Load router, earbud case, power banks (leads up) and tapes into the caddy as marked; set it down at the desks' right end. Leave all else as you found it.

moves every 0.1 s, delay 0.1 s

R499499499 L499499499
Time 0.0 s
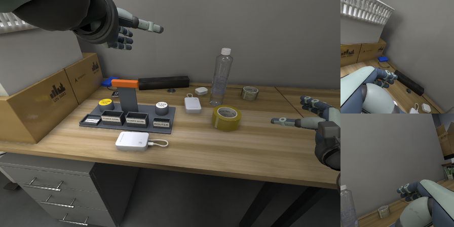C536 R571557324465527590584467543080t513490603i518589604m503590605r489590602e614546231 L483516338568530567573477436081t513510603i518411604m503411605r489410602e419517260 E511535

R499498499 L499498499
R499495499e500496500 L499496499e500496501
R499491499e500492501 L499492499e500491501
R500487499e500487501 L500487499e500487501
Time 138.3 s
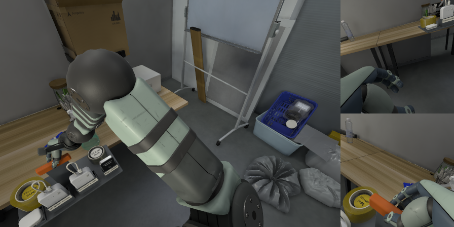C541 R399620321464584460425500566011t512525604i517550605m501549605r489547602e476531297 L399656171532582548583500445035t513484604i520437605m505437605r492466555e455572111 E443540

B480431502
R503495500 B479429501
B479428501
B479428501
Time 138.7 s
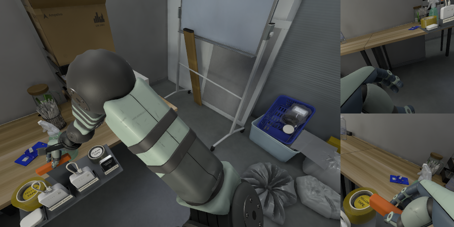C541 R399620321464584460425500567011t512525604i517550605m501549605r489547602e472531294 L399656171532582548583500445035t513484604i520437605m505437605r492466555e451572108 E443540

B480428502
B480429502
B480431502
B480434501
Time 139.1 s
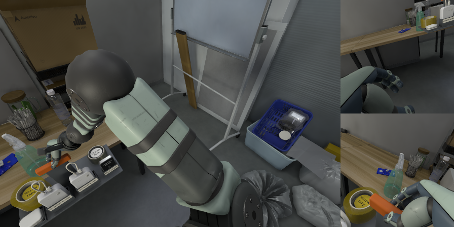C541 R399621321464584460425500566011t512525604i517550605m501549605r489547602e475531296 L399656171532582548583500445035t513484604i520437605m505437605r492466555e454572110 E443540

B481437501
B483441501
B484445501
B486450501
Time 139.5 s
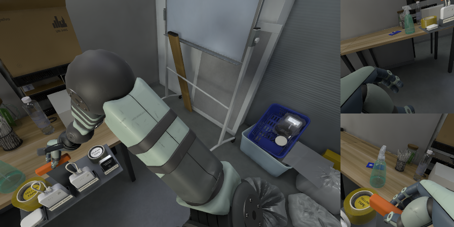C541 R399620321464584460425500566011t512525604i517550605m501549605r489547602e474531296 L399655171532582548583500445035t513484604i520437605m505437605r492466555e453572110 E443540

B488457501
B490464501
B491470501
B493477500
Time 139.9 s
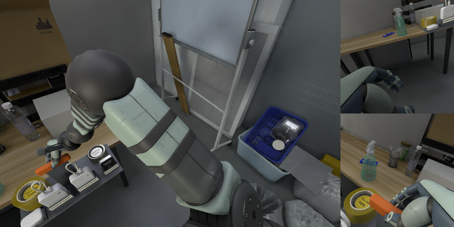C541 R399621321464584460425500566011t512525604i517550605m501549605r489547602e474531295 L399655171532582548583500445035t513484604i520437605m505437605r492466555e452572109 E443540

B495484500
B498492500
hold
hold
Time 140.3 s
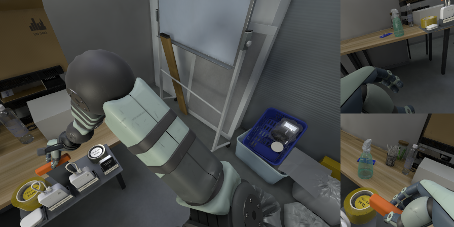C541 R398620321464584460425500566011t512525604i517550605m501549605r489547602e474531296 L398655171531582548583500445035t513484604i520437605m505437605r492466555e453572110 E443540

hold
hold
hold
Rt508547464i500474486m503483491
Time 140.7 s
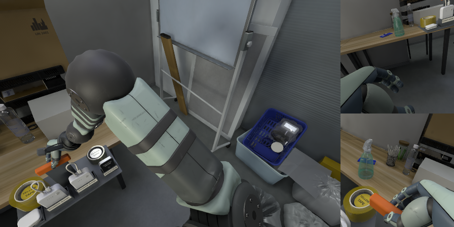C541 R399620321464584460425500566011t512525604i517550605m501549605r489547602e475531297 L399656171532582548583500445035t513484604i520437605m505437605r492466555e454572111 E443540

hold
hold
Rm500486493
hold
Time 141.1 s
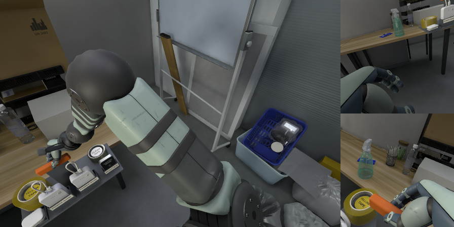C541 R399621321464584460425500566011t512526604i516550605m504549605r489548602e475531297 L399656171532582548583500445035t513484604i520437605m505437605r492466555e454572111 E443540

hold
Rm503483491r502491496
hold
E504501
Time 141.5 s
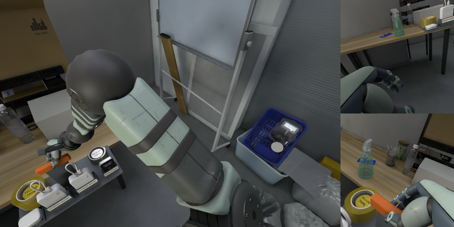C541 R399621321464584460425500567011t512526604i515550605m502549605r489547602e475531297 L399656171532582548583500445035t513484604i520437605m505437605r492466555e454572111 E443540

E524508
Rm502484492 E555518
E586528
E603533
